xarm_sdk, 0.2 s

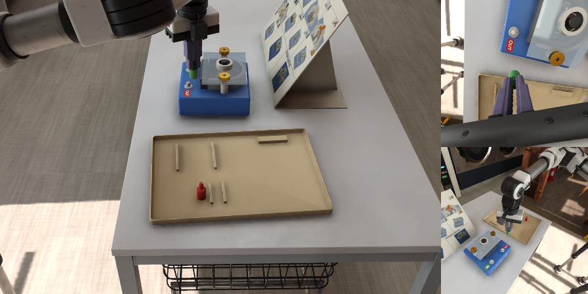R 693 218 169, -1 0 -100, 97 25 -1, 7. Base. Camera 534 -769 750, 17 75 -64, 98 -22 0
arm.set_servo_cartesian([692.7, 218.2, 168.7, -179.4, 0.1, 104.3])
arm.set_gripper_position(56)
base.move(0.0, 0.0, 0.0)

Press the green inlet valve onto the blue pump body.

arm.set_servo_cartesian([698.3, 274.5, 169.7, -179.9, 0.0, 106.8])
arm.set_gripper_position(1)
base.move(-0.2, -0.2, 0.0)
